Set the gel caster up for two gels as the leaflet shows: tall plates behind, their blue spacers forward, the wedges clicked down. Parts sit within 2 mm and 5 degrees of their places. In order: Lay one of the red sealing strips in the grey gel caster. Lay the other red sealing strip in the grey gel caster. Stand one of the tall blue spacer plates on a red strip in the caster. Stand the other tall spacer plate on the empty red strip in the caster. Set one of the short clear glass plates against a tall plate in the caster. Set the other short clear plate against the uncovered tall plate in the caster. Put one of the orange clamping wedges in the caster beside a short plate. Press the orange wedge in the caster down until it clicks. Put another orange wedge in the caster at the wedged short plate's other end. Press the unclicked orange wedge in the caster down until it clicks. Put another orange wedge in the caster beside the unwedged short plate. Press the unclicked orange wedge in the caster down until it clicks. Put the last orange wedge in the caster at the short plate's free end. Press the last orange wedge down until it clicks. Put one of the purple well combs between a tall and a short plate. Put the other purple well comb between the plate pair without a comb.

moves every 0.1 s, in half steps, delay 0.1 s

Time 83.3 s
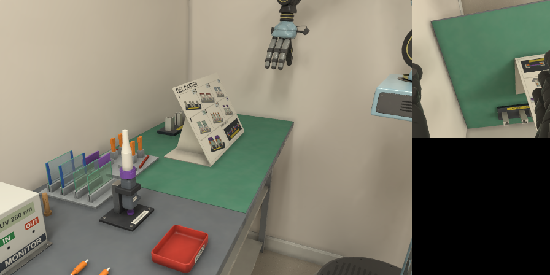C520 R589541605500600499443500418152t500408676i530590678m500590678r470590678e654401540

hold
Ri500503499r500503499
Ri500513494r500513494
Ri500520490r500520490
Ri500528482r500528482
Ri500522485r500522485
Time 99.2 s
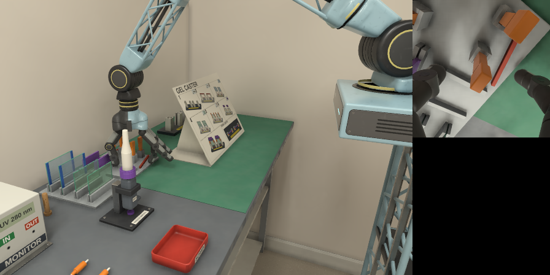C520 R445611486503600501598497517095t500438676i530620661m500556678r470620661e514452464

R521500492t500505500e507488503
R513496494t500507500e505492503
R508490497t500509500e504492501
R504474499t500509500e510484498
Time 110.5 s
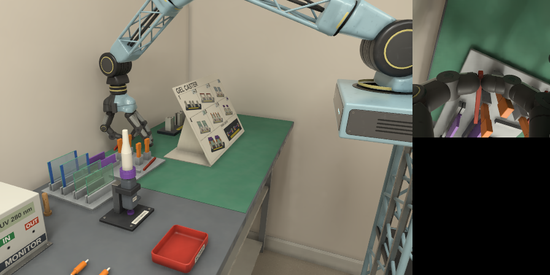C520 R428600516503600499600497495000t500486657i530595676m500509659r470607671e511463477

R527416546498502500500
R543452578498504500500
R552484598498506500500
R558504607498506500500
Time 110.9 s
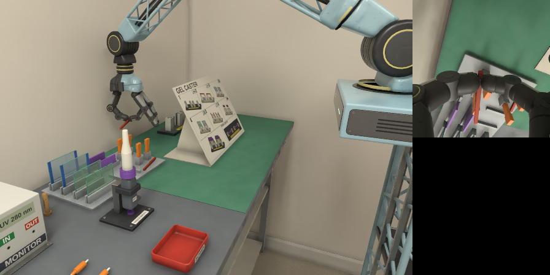C520 R435589529502600498600498493000t500486657i530595676m500509659r470607671e516455483

R556506610498506500500
R557506612500506502500
R554506610500506502500e525502569
R552504610500506502500
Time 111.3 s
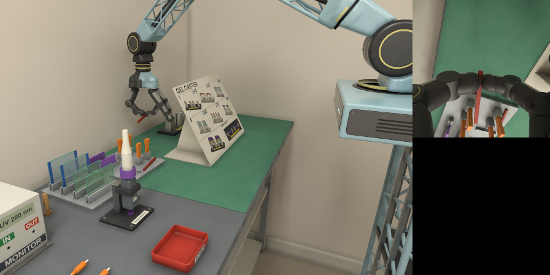C520 R446591551501600497599499488000t500486657i530595676m500509659r470607671e521455496

R553502612498506500500
R550504611498506500500
R550504609500506502500
R550504611500506502500
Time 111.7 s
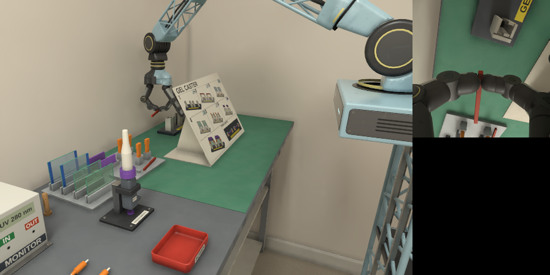C520 R456591574500600496599499484000t500486657i530595676m500509659r470607671e526458509

R549502613500506502500
R549502613498506502500
R550504611498506502500
R554504608500506502500
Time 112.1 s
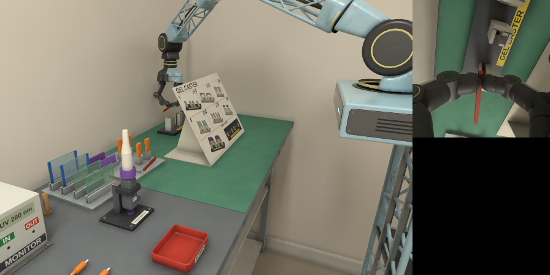C520 R466592596499600495598500480000t500486657i530595676m500509659r470607671e531464523

R556506608500506502500
R560506605500506502500e539538568
R563506602500506502500m500492497e543538567
R566506596500506502500
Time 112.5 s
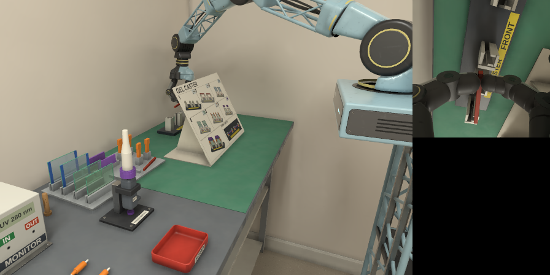C520 R478593618498600495597501476000t500486657i530595676m500509659r470607671e538472536

R562510586498506502500
R544520561
R524528534
R506520511
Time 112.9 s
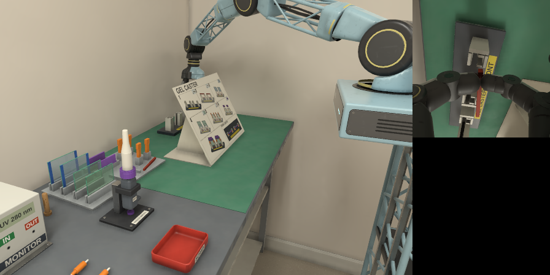C520 R487597631497600494596502474000t500487657i530595676m500509660r470607671e544480545

hold
R500500500
hold
R500500498
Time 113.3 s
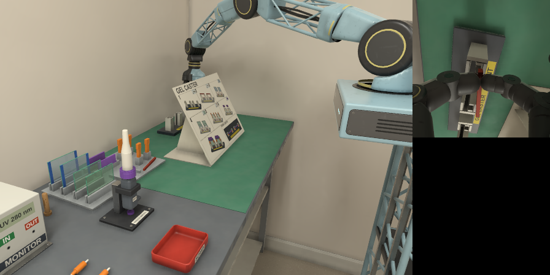C520 R487598631497600494596502474000t500487657i530595676m500509660r470607671e544481545

R499498496498504500500
R497498492492512499500
R496500491488516500500
R496504491488518500500
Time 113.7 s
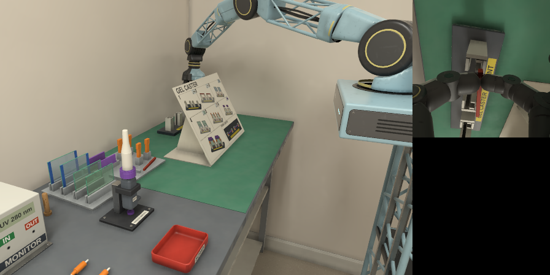C520 R487598630497599490595500467000t500487657i530595676m500509660r470607671e545483546

R497508492490514500500
R497512494
R498514498
hold
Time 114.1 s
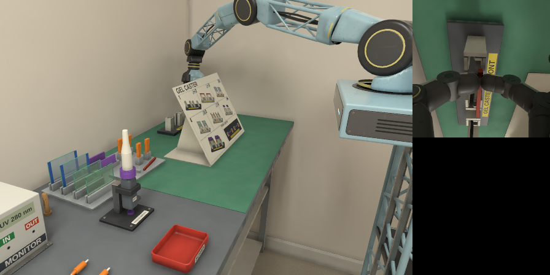C520 R486599629496599486592498462000t500487657i530595676m500509660r470607671e545486547

hold
hold
Rt500503498m500496498
Rt500501500m500499500
Rt500499500m500501500
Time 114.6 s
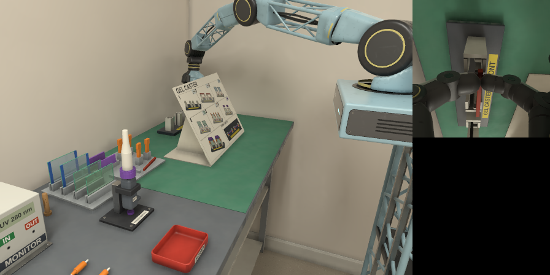C520 R486600629496599486592498462000t500487657i530595676m500509660r470607671e545486547

hold
Rt500498500m500502500
Rt500496500i500512494m500506500r500507495
Rt500492500i500517491m500509500r500512491
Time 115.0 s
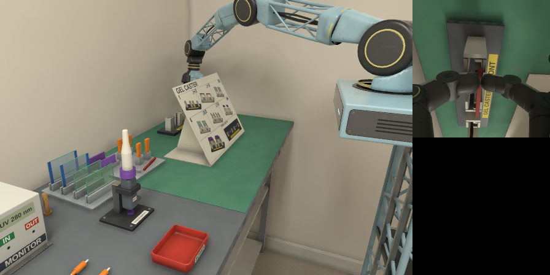C520 R486600629496599486592498462002t500485657i530595676m500510660r470607671e545486547

Rt500494501i500517490r500513490
Ri500516489r500510492
Rt500499500i500513490r500507494
Ri500510493r500505496
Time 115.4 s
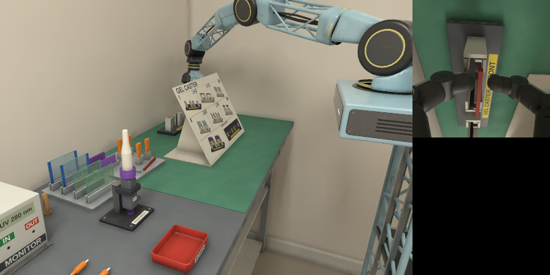C520 R486600629496599486592498462016t500479658i530615664m500518660r470620661e545486547

Ri500507495
R497500494502500500500r500502498
R493502485506500497500i500501499
R489504472509500494500
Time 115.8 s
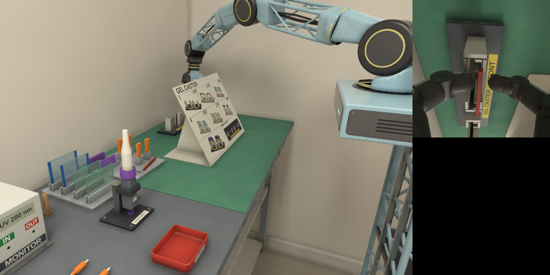C520 R486600628496599487592499462016t500479657i530624658m500519660r470624658e544485546

R485504462513500492500i500501499
R485504464515500491500i500502498
R486504468513500494500
R490504477509502494500
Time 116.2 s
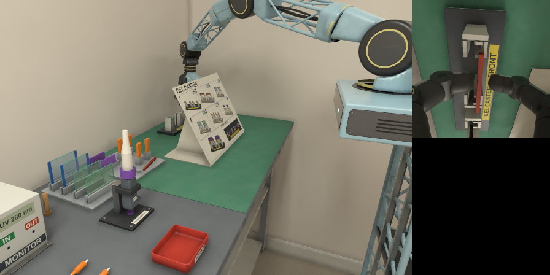C520 R483601622501600495592497462016t500479657i530623659m500519660r470625657e537478538

hold
Ri500503497
hold
hold
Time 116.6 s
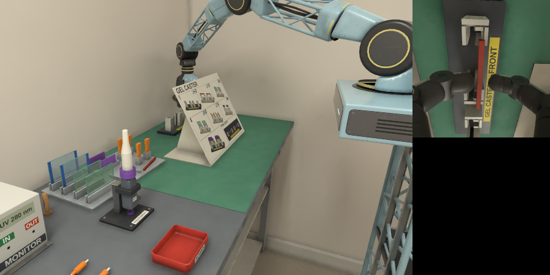C520 R483602620503600498592497461016t500479657i530623659m500519660r470625657e536477536

Rt500502501i500502498m500498500
Rt500505501m500495500
Rt500505500m500495500
Rt500505500m500495500
Rt500504500m500495500
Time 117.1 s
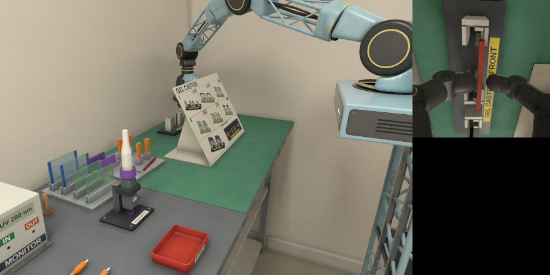C520 R482602620503600498592497461008t500483658i530622660m500515660r470625657e536477536

Rt500504500m500495500
Rt500501500m500494500
Rt500501499m500497498r500499501
Rt500503497i500499501m500494495r500493506
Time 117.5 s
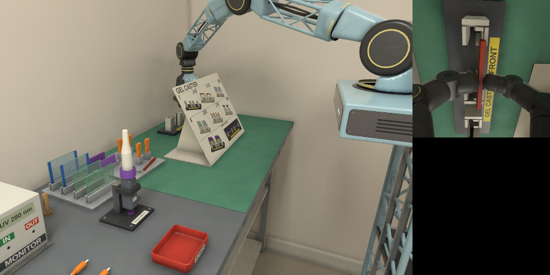C520 R482602620503600498592497461002t500485659i530622660m500511661r470625657e536477536

Rt500505496i500495504m500491494
R500498500i500492506r500492506
R498488502t500506497i500491507r500492506
R497478509500498502500i500492506r500492506
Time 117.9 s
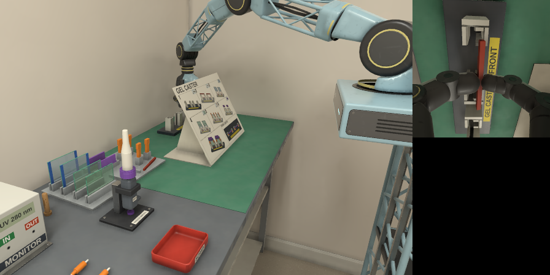C520 R482602620503600498592497461001t500486657i530617664m500510660r470618663e536477536

R495480517503498504500i500492505r500492505
R492490524503500506500i500496503m500491495r500492505
R493500518503500504500i500497502r500492505
Ri500496502r500492505
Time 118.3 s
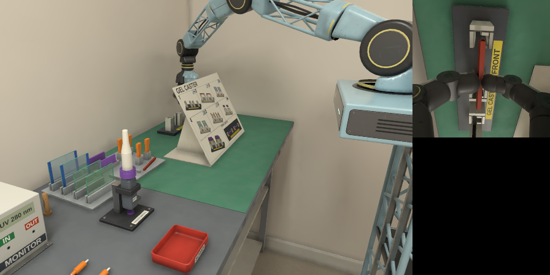C520 R481598623500600499592499461000t500486657i530608670m500510660r470607670e537477537

Ri500499501r500492505
Ri500499500r500493503
Ri500498501
R500502500499500496500i500498501r500497501
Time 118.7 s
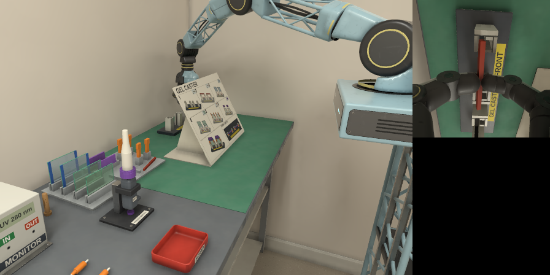C520 R481599624500600500592500462000t500486657i530605672m500510660r470598675e537477537

R500502498496500489500i500496502r500498501
R498506498493500481500
R498510500490500477500
R498510500490502477500i500497501
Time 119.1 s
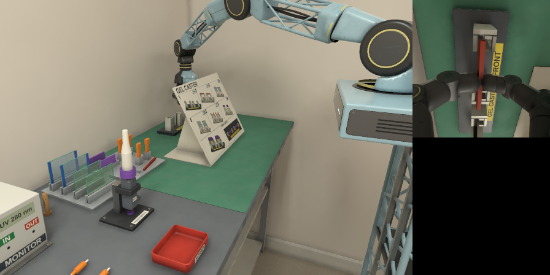C520 R481599624509600497592490462000t500486657i530601674m500510660r470595676e535488538

R498510500490502477500
R498512498493500481500i500497501
R500520498i500496502
R500522498
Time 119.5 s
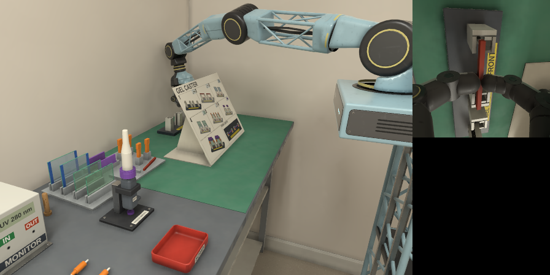C520 R481601624522597491589477462000t500486657i530598675m500510660r470595676e535504542

R502524498
R500530500
R500534500
R500530500
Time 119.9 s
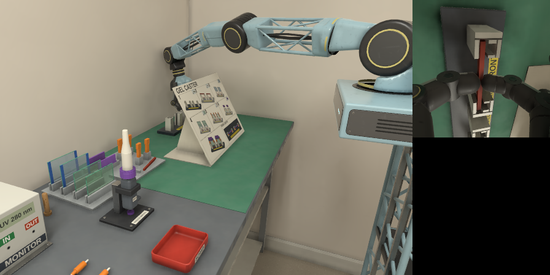C520 R481607623523597491589475462000t500486657i530595676m500510660r470595676e535511543

hold
hold
hold
R500500500
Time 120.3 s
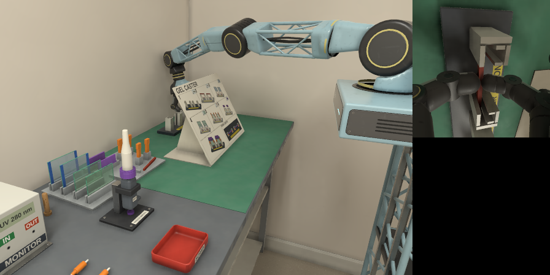C520 R481610623523597491589475462000t500486657i530595676m500510660r470595676e535513543

hold
hold
R500510500503500508500
R500518500507500515500
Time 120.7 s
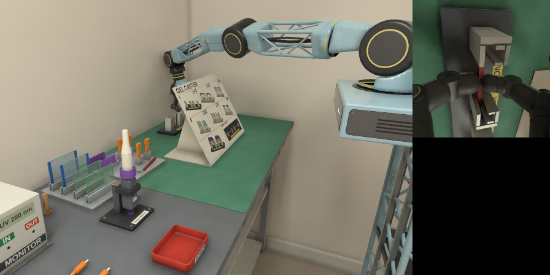C520 R481610623523597491589475462000t500487657i530595676m500510660r470595676e536513543

R502520498507500517500
R502518498507500515500
R500520502504500509500
R500518502503500506500
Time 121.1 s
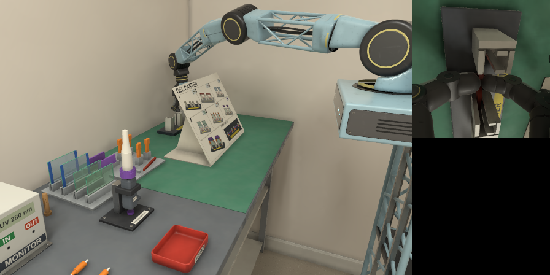C520 R481614623513599494591486461000t500487657i530595676m500510660r470595676e534500540

R500514502
hold
hold
Rt500503499m500493497
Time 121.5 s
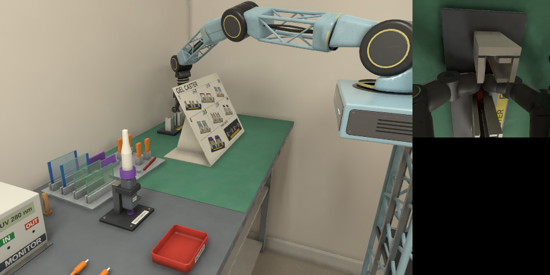C520 R481616624510599496592489461000t500487657i530595676m500511660r470595676e534499540

Rt500501500m500498500
Rt500499500m500501500
hold
Rt500498500
Rm500501500
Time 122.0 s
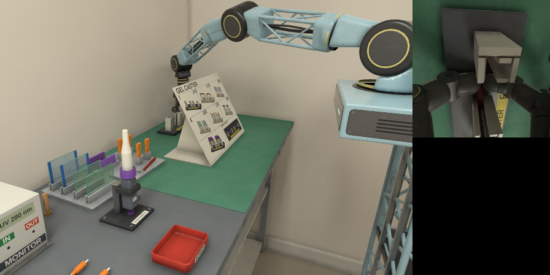C520 R481616624510599496592489461002t500487656i530595676m500512660r470595676e534499540

Rt500495501m500504500
Rt500491501i500512493m500507500r500512494
Rt500490502i500517491m500507500r500519489
Rt500490503i500523485m500504500r500519488
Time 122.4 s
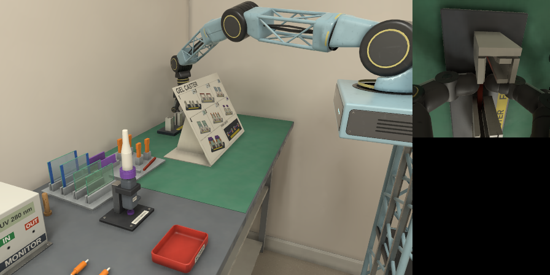C520 R481616624510599496592489461010t500483655i530600674m500517660r470601674e534499540

Rt500491503i500516489m500501500r500516489
Rt500492503i500512491r500512491
R500498500t500493504i500507494r500509493
R500482500i500505496
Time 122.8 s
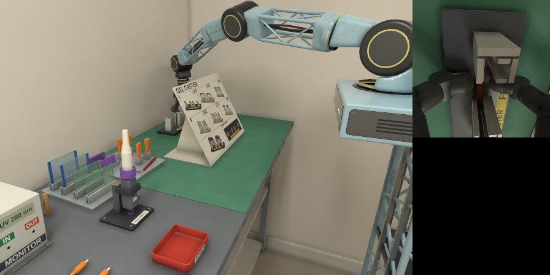C520 R481616624510599496592489461018t500478656i530620661m500519660r470619662e534499540

R498458498t500495504r500503497
R497426496t500501501
R495406485t500505499
R482414458500494500500t500506498
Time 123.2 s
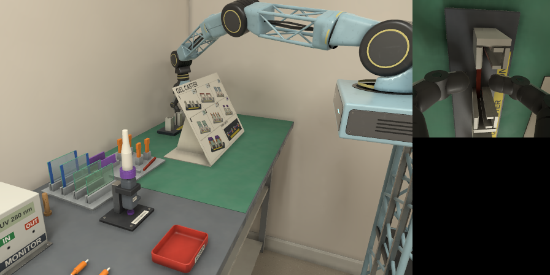C520 R480606623510599496592489461022t500474660i530625657m500519660r470624657e534489538

R469438428498488500500
R457466406498486500500t500503499
R455484398500486500500
R455496394500484502500
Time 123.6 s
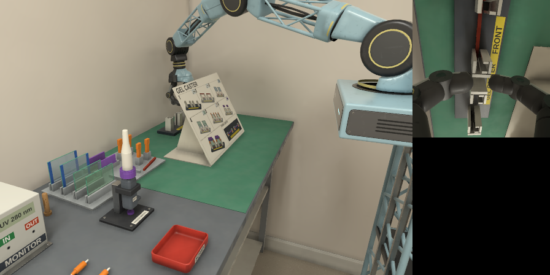C520 R474595609510599496594490468017t500479658i530625657m500519660r470624657e529474526

R452496393498484502500e480452443
R454496394498484500500e482458446
R455496396498486500500
R453496395498484502500
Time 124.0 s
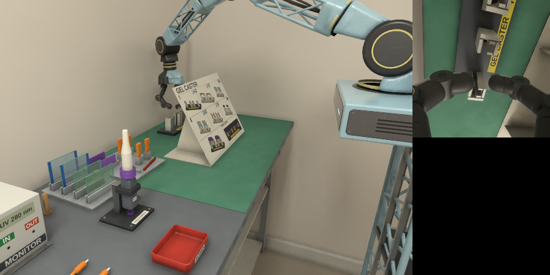C520 R465594588509600497597491479017t500479658i530625657m500519660r470624657e525464515

R452494395500484502500
R455496396500484502500
R453496395500486502500
R453496395498486500500
